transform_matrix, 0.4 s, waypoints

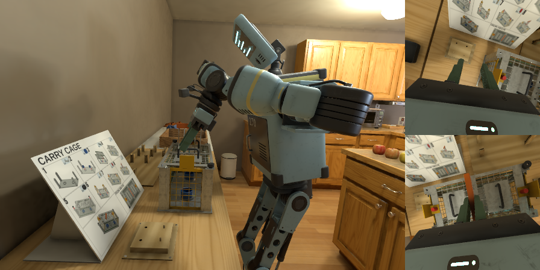R 405 62 1146, 50 -5 -87, -9 -100 0, 11. L 439 353 1122, 49 0 -87, -1 -100 -1, 40. Base. Camera 455 997 1270, -11 -98 -17, -99 10 5
right matrix: 0.863 -0.093 0.496 0.405 -0.079 -0.996 -0.049 0.062 0.499 0.004 -0.867 1.146; gripper: 0.011
left matrix: 0.869 -0.008 0.494 0.439 -0.011 -1.000 0.003 0.353 0.494 -0.008 -0.869 1.122; gripper: 0.040
base: 0.000 0.000 0.000

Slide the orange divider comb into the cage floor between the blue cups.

right matrix: 0.865 -0.092 0.492 0.405 -0.082 -0.996 -0.042 0.062 0.494 -0.004 -0.869 1.071; gripper: 0.000
left matrix: 0.870 -0.008 0.494 0.439 -0.011 -1.000 0.003 0.353 0.494 -0.008 -0.870 1.121
